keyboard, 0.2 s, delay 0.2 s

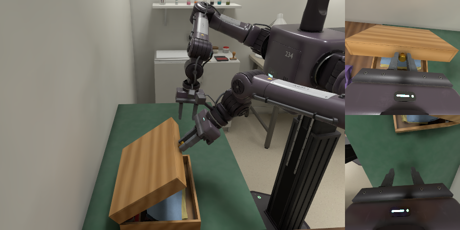R 63 508 871, -9 100 0, -100 -9 -3, 46. L 37 459 612, -71 70 -3, -5 0 100, 21. Base. Camera 681, 0 50 87, 100 -1 0

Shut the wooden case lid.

L> d13 f21 w1 j1 x6
